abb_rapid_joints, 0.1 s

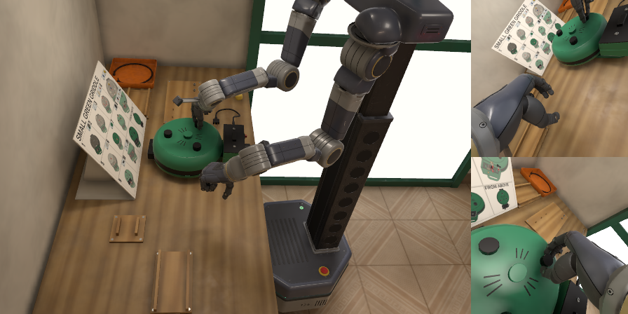R joints -43 31 17 63 -44 -106 107, 471 -86 122, 0 0 -100, 9 -100 0, 27, tips 16 25 124, 24 67 126, 6 67 126, -10 43 56, -22 42 51. L joints 23 15 5 91 34 -93 -67, 456 279 163, 0 0 -100, -72 70 0, 41, tips 15 -19 125, 24 -74 125, 6 -75 125, -10 -40 66, -21 -39 59. Torso joints 742. Base. Camera 613 1087 1092, -17 -70 -69, -98 17 8
T_ROB_R: MoveAbsJ [-43.0,31.1,17.2,62.9,-44.1,-105.5,106.5], vmax, fine, tool0;
T_ROB_R: g_MoveTo 27.2;
T_ROB_R: Set_thumb [15.9,24.7,124.1];
T_ROB_R: Set_index [24.1,66.8,125.6];
T_ROB_R: Set_middle [6.1,67.0,125.6];
T_ROB_R: Set_ring [-10.4,42.6,55.7];
T_ROB_R: Set_little [-22.0,41.7,50.9];
T_ROB_L: MoveAbsJ [23.4,14.9,5.1,91.5,33.8,-92.9,-66.8], vmax, fine, tool0;
T_ROB_L: g_MoveTo 40.8;
T_ROB_L: Set_thumb [15.0,-18.8,124.5];
T_ROB_L: Set_index [23.8,-74.4,125.1];
T_ROB_L: Set_middle [6.5,-74.8,125.4];
T_ROB_L: Set_ring [-9.8,-40.3,66.1];
T_ROB_L: Set_little [-21.5,-38.9,59.4];
Set_torso [742.4];
Set_base [0.0,0.0,0.0];

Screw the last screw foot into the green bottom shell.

T_ROB_R: MoveAbsJ [-42.7,22.4,12.9,74.4,-41.8,-97.0,89.1], vmax, fine, tool0;
T_ROB_R: g_MoveTo 31.3;
T_ROB_R: Set_thumb [15.9,23.7,124.1];
T_ROB_R: Set_index [24.1,70.8,125.6];
T_ROB_R: Set_middle [6.1,70.0,125.6];
T_ROB_R: Set_ring [-10.4,42.6,56.7];
T_ROB_R: Set_little [-21.5,41.5,51.2];
T_ROB_L: g_MoveTo 41.1;
T_ROB_L: Set_thumb [15.1,-19.2,124.1];
T_ROB_L: Set_index [23.8,-74.6,125.2];
T_ROB_L: Set_middle [6.4,-74.4,126.2];
T_ROB_L: Set_ring [-9.9,-40.4,66.0];
T_ROB_L: Set_little [-21.2,-38.8,59.8];
